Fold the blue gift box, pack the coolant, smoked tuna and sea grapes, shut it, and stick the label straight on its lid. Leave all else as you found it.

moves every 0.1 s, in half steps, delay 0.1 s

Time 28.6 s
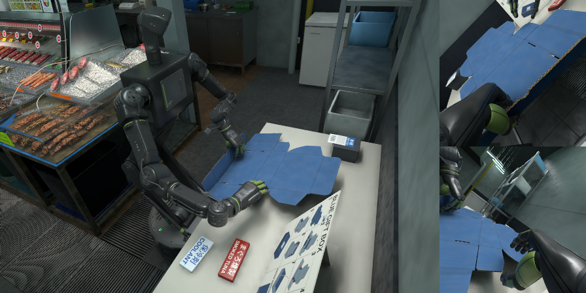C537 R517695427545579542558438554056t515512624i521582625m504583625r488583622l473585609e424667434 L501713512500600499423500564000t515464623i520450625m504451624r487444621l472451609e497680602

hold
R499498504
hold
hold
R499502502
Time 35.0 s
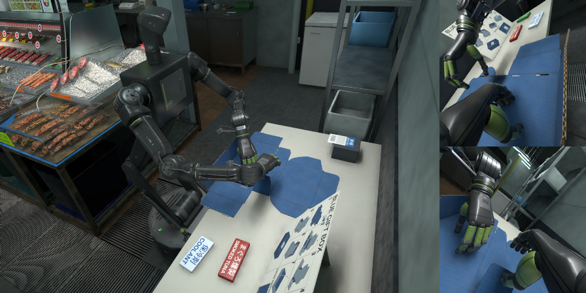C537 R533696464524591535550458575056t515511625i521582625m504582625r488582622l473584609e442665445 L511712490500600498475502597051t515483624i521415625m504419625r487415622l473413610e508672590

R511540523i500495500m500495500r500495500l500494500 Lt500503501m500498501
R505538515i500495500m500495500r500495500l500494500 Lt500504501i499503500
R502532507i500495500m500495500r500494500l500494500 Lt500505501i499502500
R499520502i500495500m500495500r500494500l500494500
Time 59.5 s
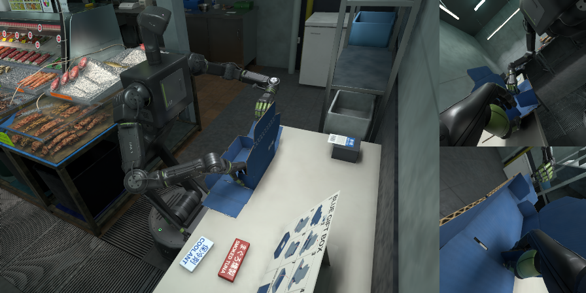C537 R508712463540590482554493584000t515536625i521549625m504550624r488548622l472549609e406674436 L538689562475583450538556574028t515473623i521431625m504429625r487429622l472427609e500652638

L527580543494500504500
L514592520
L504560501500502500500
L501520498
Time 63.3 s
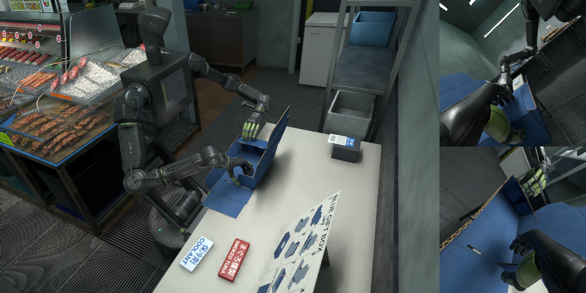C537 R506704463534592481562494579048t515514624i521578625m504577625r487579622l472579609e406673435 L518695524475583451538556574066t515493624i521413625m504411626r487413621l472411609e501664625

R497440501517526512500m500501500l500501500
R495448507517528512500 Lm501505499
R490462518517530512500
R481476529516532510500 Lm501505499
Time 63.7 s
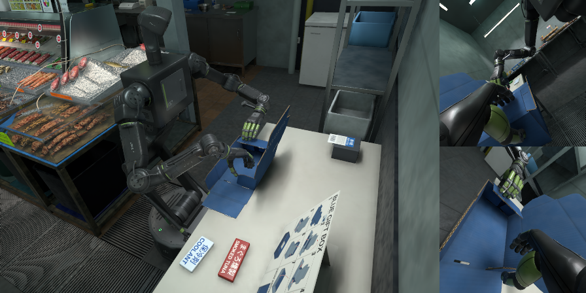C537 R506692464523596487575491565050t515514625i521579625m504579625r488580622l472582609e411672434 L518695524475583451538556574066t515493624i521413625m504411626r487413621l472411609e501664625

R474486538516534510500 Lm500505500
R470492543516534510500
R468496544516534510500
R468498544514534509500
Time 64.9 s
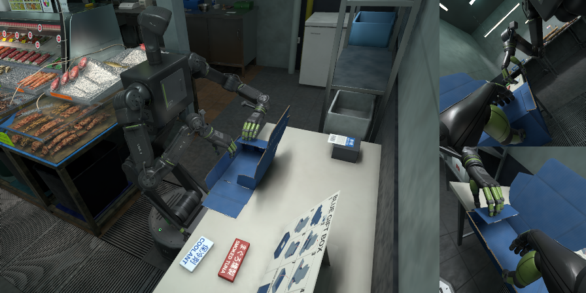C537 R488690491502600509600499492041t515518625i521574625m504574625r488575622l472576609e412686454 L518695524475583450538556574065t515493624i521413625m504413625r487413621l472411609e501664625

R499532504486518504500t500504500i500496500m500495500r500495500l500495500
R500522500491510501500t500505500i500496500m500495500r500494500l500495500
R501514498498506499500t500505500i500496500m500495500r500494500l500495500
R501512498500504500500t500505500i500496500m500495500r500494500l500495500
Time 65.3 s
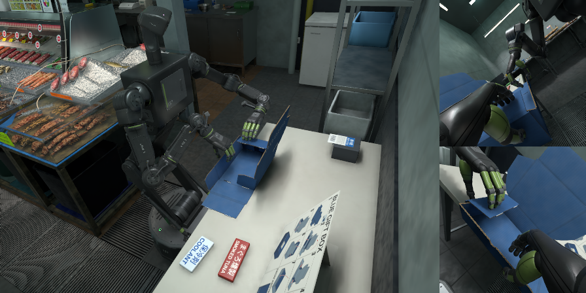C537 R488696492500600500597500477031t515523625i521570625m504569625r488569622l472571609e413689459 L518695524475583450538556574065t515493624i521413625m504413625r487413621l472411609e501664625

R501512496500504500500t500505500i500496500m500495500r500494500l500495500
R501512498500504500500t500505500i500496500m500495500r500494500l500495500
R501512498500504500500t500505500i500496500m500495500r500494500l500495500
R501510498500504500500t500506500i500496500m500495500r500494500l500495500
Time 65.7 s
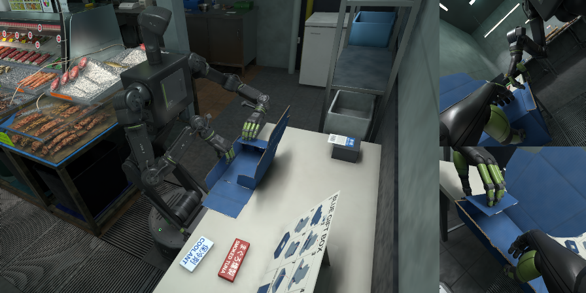C537 R489699491500600500597500474020t515529625i521565625m504562625r488561622l472564609e411689459 L518695524475583450538556574065t515493624i521413625m504414625r487413621l472411609e501664625

R501510498500504500500t499500499i500496500m500495500r500494500l500495500
R501510498500504500500i500495500m500495500r500494500l500495500
R501508498i500495500m500495500r500495500l500495500
R501506498501502498500t500499500i500495500m500495500l500495500 Lm501504500
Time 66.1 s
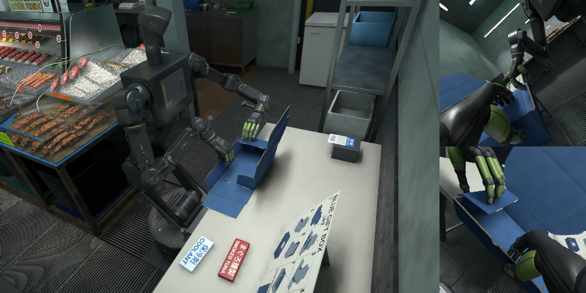C537 R489702491499600500596501471012t515531624i521560625m504556625r488554622l472558609e411690460 L518695524475583450538556574065t515493624i521413625m504414625r487413621l472411609e501664625

Ri500495500m500496500l500496500
Ri500495500m500497500
Ri500495500
Rt500507499i500498499m500498499 Lm500503499
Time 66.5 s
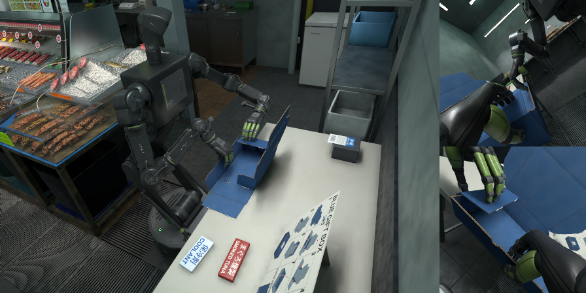C537 R490703491500600500595500470008t515529624i521554626m504551625r488551622l472553609e410690460 L518695524475583450538556574065t515493624i521413625m504414625r487413621l472411609e501664625

Rt500507500i500498500m500499500
Rt500503500r500499500l500499500
Rt501507498i499496499m500499499r500496500l500496500 Lm500502500
Rt502513495i499492496m500497498
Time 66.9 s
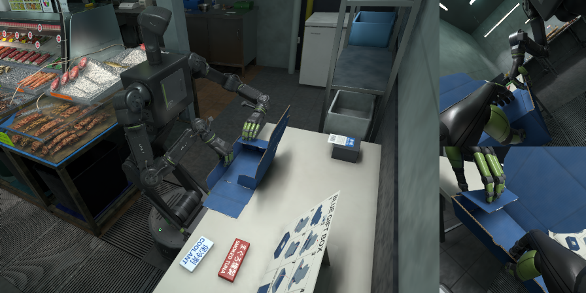C537 R490703491500600500595500470002t515533625i521552626m504550625r488551622l472553609e410690460 L518695524475583450538556574064t515493624i521413625m504415625r487413621l472411609e501664625

Rt501510497i499494498m500498499
Rt501510497i500493498m500497500
R496498499t501511497i499492497m500497499 Lm500502501
Rt501512496i499491496 Lm500501501
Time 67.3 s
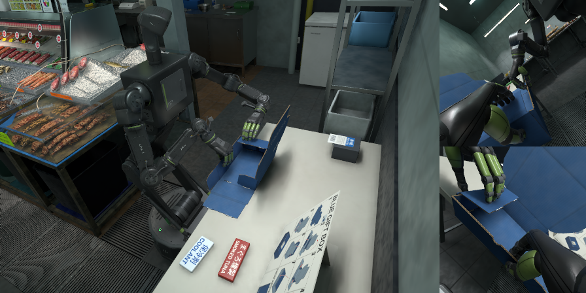C537 R490703491500600500595500470000t515535624i521551626m504548625r488547622l473549609e410690460 L518695524475583451538556574065t515493624i521413625m504414625r487413621l472411609e501664625

Rt501514496i499490496m501496498
R496498499
Rt501515495
hold
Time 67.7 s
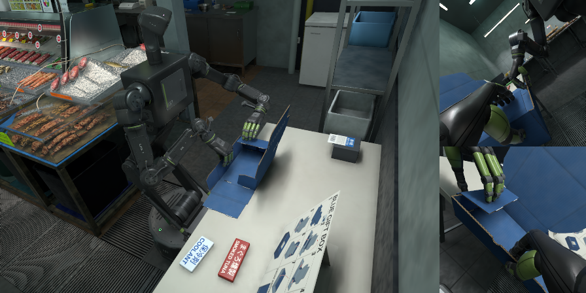C537 R489703491500600500595500470000t515535624i521550626m504548625r488547622l473549609e410690460 L519695524475583451538556574065t515493624i521413625m504413626r487413621l472411609e501664625

L496506499505500498500t500494500i500505500m500506500r500505500l500504500
Rt500515495i498489496m500495498 L497514497513498492500m500505500
Rt500516495 L497522497520498492500i500505500r500505500l500504500
L499524497525500496500t500495500i500501500m500502499r500505500l500504500
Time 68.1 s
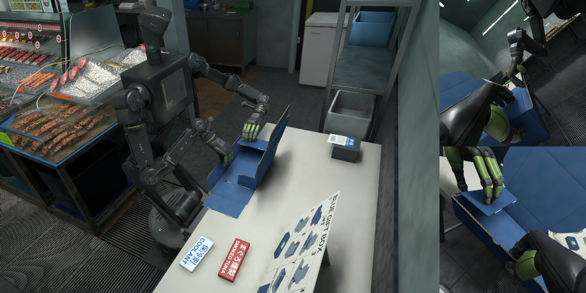C537 R489703491500600500595500470000t515536624i521550626m505548625r488547622l473549609e410690460 L518697524477586454539552576059t515489624i521416625m504414626r487417621l472415609e502664625

Rt501517494i499487495m500494497 L499526497529500497500t500496500i500499500m500500499r500505500l500504500
Rt501518493 L499524496531500496500t500496500i500499500r500505500l500504500
L498524495533502497500t500496500r500500501l500504500
L499526497534502495500l500504500
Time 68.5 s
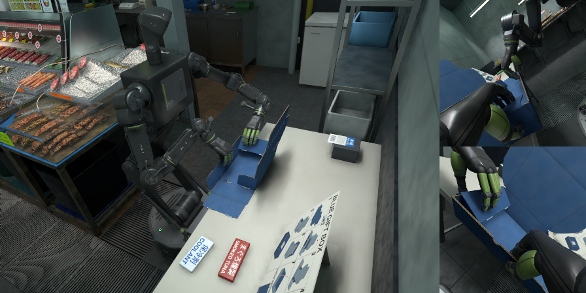C537 R490703491500600500595500470000t515536624i519550625m503547625r488547622l473549609e410690460 L519701524479593470540536584054t515485624i521416625m504415625r487420621l472419609e506661622

L500526500534502495500t500497500r500500501l500504500
L499526502535502497500t500497500r500501500l500504500
L500530506534502499500t500501500i500501500m500500501r501500500l500494500
Rt500517494m502493496 L499536508537504498500t500494499i500505500m500503500r500501500l500494500
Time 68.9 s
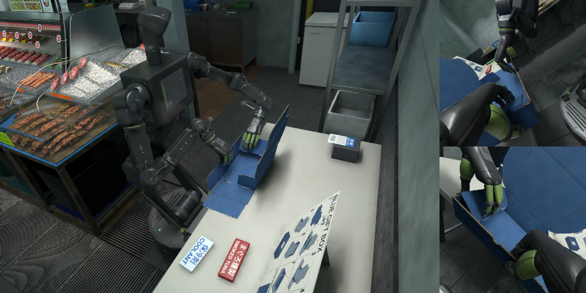C537 R489703491501600500596499470000t515536624i519550625m503548625r488547622l473549609e410690460 L519703523482598490543517589054t515482624i521414625m504411625r487413622l473423609e511659616

L500542511537504496500r500501500
L499542515534504493500m499506501r499502501
L500546519533504490500
L499548521536504489500
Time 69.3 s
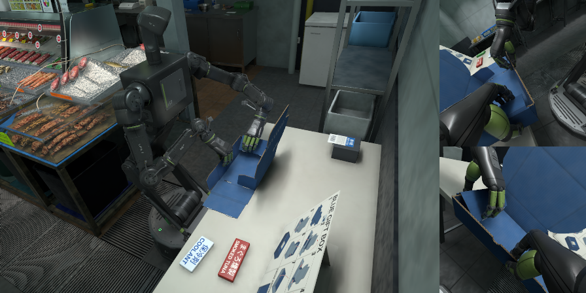C537 R489703491501600500595499470000t515536624i519550625m505548625r488547622l473549609e410690460 L519704523484599505546503589055t515481624i522414625m505409623r488410621l473417609e515658610

L500552523535502491500r500502500
Rm499491495 L501554526
L502554530
L503554533
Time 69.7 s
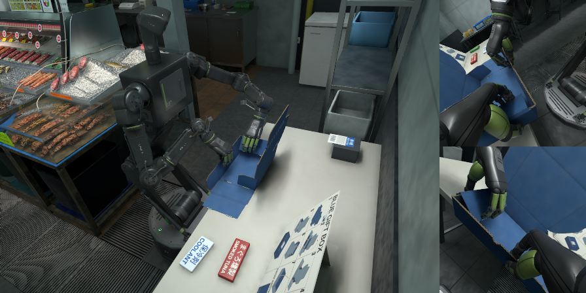C537 R489703491501600500595499470000t515537624i519550625m505548625r488547622l473549609e410690460 L519703522489599513547494588055t515481624i522413625m505408622r488410621l473417609e516657607

L504554531
L504552531
Rt498516494m503493496 Lr499502501
hold
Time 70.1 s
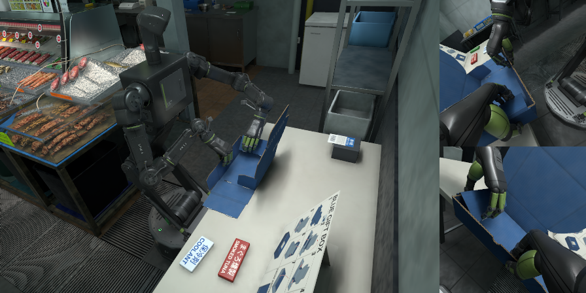C537 R489703491501600501596499470000t515537624i519550625m502548625r488547622l473549609e410690460 L520703523488599512547495588055t515479624i522411625m505406622r488408621l473417609e516657607

hold
Rt499508497i501493497m500495497 L501544528509498499500t500499500i499508501m499508503
Rt499500500i500501500m498499500 L501534528493496502500t500504501i499506501r500504501l500498500
Rt500498500i499502501m498502500r500502500l500502500 L500524523486496504500t500511501i499505501r500506501e482502538
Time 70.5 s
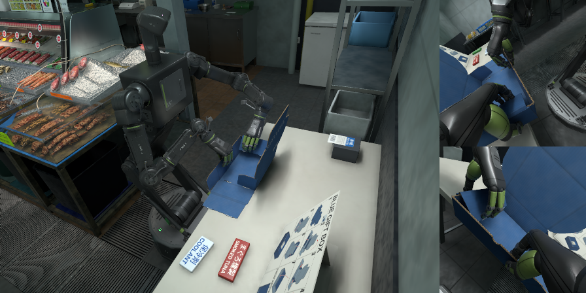C537 R489703491501600501596499470000t515536624i519550625m505548625r488547622l473549609e410690460 L520703523487599507547500588055t515478624i521410625m505406623r487407621l473417609e516657609

R497498501t500496500i499506501m498504500r500505500l499504500 L498512518482496504500t500513501i500505501r500507500l500498500
R496490499499496502500t500491499i499516501m498516499r500516500l500513500 L498500512477496505500m500509501r500507500l500498500
R494478498500490500500t500482500i500520500m499522501r500519500l500522500 L497488503473496503500i500504500m500508501r500506500l500498500
R495462496503482499500t500489500i502516499m501517500r500514500 L497480497469496504500r500502500l500498500
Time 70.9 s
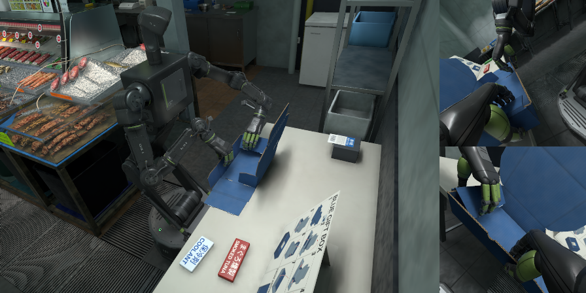C537 R489701491500600500596500472014t515530624i518560626m502557625r488556622l472557609e410690460 L519704526483598487544520588062t515491625i521414626m504414625r488414621l473414609e511658618

R496450494507476498500t500497500i502507499 L495478496466498505500t500500499i500500499
R497448490511472498500i502501499r500506500l500504500 L495476496466498505500t500496500i500501500m500501500r500504500l500505500
R501452485514468496500m501501500 L497478497468496506500t500492499i500502500m500500499
R509462482508466494500i501500500 L496486499480496503500t500491500i500505500m500501499r500505500l500505500
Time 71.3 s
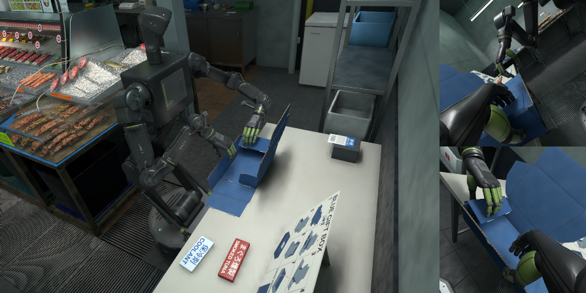C537 R489692490500600506600500491032t515523624i520570625m503570625r488568622l473573609e412687455 L519699524479590463541543581061t515493625i521416625m504416626r488417622l473416609e505661624

R515476476498466493500 Lm500503499r500504500l500503500
R516490472489466490500 Lt500495500i500505500m500504500r500505500l500504500
R516496472485468488500 Lt500497500l500504500
R516498472482468490500 Li500503500r500503500l500503500
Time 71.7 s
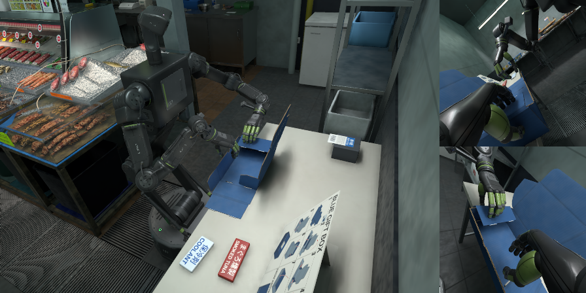C537 R493687484505600503598495517032t515523624i521571625m504570625r488571622l472573609e412682446 L519698524479588457539548579053t516487624i521420625m504418625r488423622l473421609e503662625

R516498472482470490500 L498500499t499498500r500502500l500502500
R516498472482470490500 Lt499499500i500501500
R516500472484468490500
R516500472482468490500
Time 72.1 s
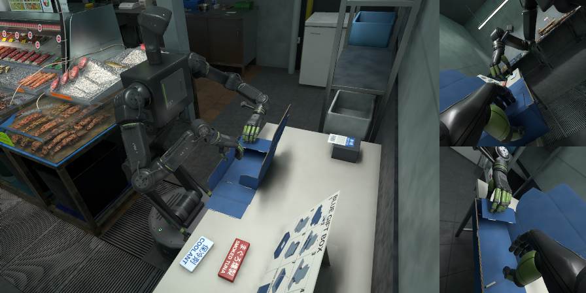C537 R497687478512599492591492541032t515523624i521571625m504570625r488571622l472573609e411677440 L519698524479588457539548579053t515488625i521420625m504419625r488424622l473423609e503662625

R516500472482468490500
R516500474483468488500 L498498499t499500500
R516500472483470488500
R516498472482470490500
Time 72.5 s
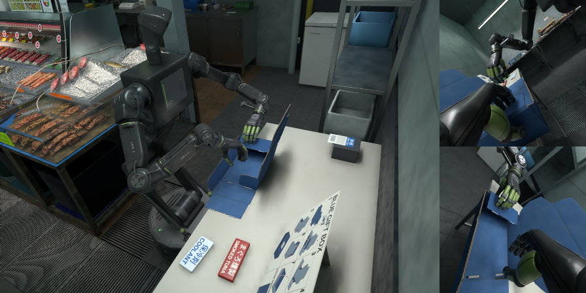C537 R501687471523596483578492562032t515523624i521571625m504570625r488571622l472573609e411672434 L519698524479588457539548579053t515488625i521420625m504420625r488425622l473423609e503662625

R517498470482468490500
R517500470482468490500 Lt500499500
R516502472482468490500r500498500l500498500
R514508473483470488500t500504500i500498500m500499500
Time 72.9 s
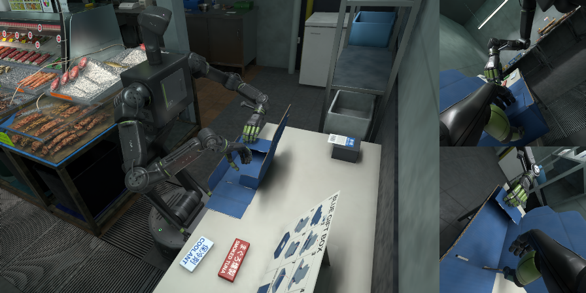C537 R506687464535591478560497580032t515523624i521571625m504570625r488571622l472573609e411667430 L519698523479588457539548579053t515488625i521421625m504420625r488425622l473423609e503662625

R513520475482472485500i500495500m500496500r500495500l500496500
R508538484484482484500m500495500r500494500l500495500
R501550492488492485500t500503500i500495500m500495500r500494500l500495500
R497544497493498489500t500503500i500495500m500495500r500494500l500495500 Li500499500
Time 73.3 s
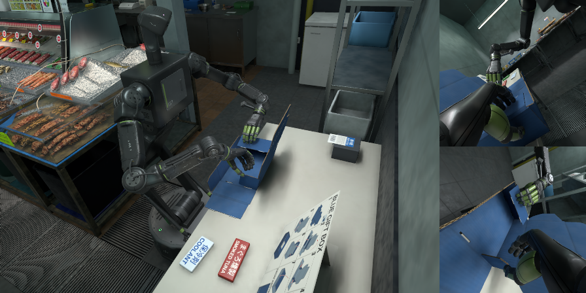C537 R509693460548584474546502589024t515527624i521566625m504566625r488565622l473568609e409666429 L519698523479588457539548579053t515488625i521421625m504420625r488425622l473423609e503662625

R498532499i500495500m500495500r500494500l500494500 Li500500501
R499520502500500500500t499503500i500495500m500495500r500494500l500494500 Li500500501
R499510502t499503500i500495500m500495500r500494500l500494500 Li500501500
R497504501t500503500i500495500m500495500r500494500l500494500
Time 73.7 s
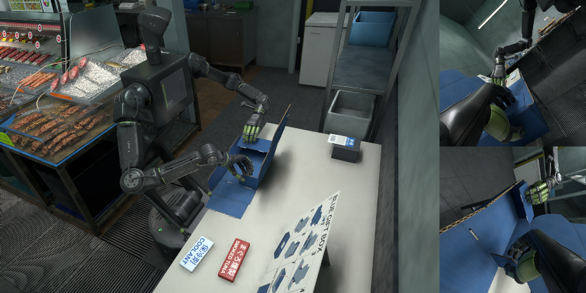C537 R509700460550582472545502589015t515530624i521560625m504561625r488558622l473561609e405669430 L519698524479588457539548579053t515488625i521420626m504420625r488425622l473423609e503662625

Rt500504500i500495500m500495500r500494500l500494500
Rt500504500i500494500m500495500l500494500
R498498499t500504500i500494500m500495500
Rt500504500m500495500
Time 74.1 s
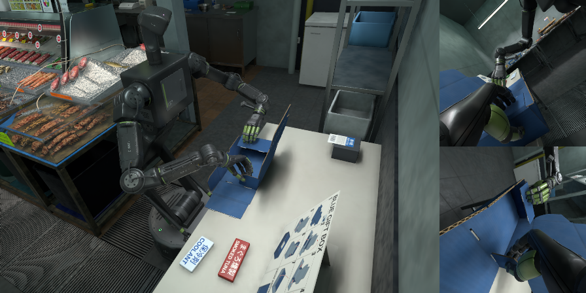C537 R509700460550582472545502589005t515534624i521554626m504555625r488552622l472554610e405669430 L519698523479588457539548579053t515488625i521420626m504420625r488425622l473423609e503662625

Rt500505500
Rt500505498i500497498m500500499r500498499l500496500
Rt501510496i499494497m500499498r500497499
Rt502515494i499492496m500497497
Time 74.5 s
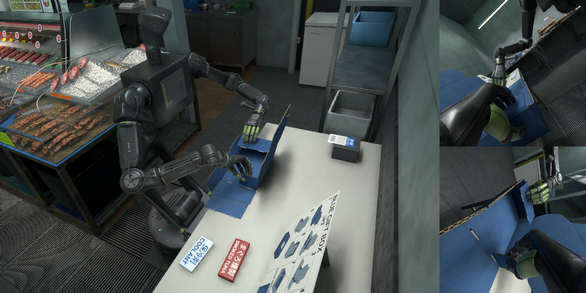C537 R509700460550582472545502589000t515536624i521551625m504552625r487552622l472551610e405669430 L519698523479588457539548579053t515488625i521420626m504420625r488425622l473423609e503662625

Rt502514495i499492497
Rr501496498
Rt501513496m501497499
R497502501502498501500
R497514503504496501500r500497499
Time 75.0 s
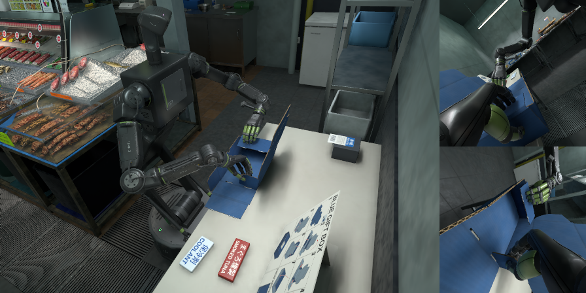C537 R509701460550582472545502589000t515537624i521551625m504552624r488551622l473549610e405669430 L519698523479588457539548579053t515488625i521420626m504420625r488425622l473423609e503662625

R496526505507500505500
R498536506511508510500
R502536507514514514500
R502536505514514514500 Lt500504500i500494500m500494500r500489500l500492500
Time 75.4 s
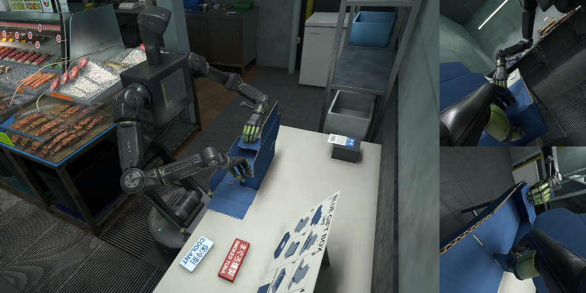C537 R509704461548585476546499589000t514538624i521551625m505551624r487551622l472549610e406670432 L519698524479588457539548579053t515488625i521420626m504420625r488425622l473423609e503662625

R499544502512512513500t503513495r501497499l501498499 Li500493500
R499540502508508507500 Li500493500
R498538499506506506500 Li500497500m500499500
R496538499504504506500t505513496l503498499 Li500501500l500498500
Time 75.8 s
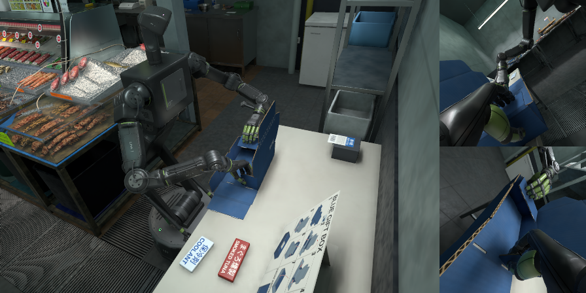C537 R510709462541589480553495585000t513538623i520551625m505551624r487550622l471550610e407672434 L519698524479588457539548579062t515491625i521414626m504415625r488415622l473416609e503662625

R494534498502504505500
Rt504513496l502498499 Ll500498500
R492526497 Ll500498500
hold
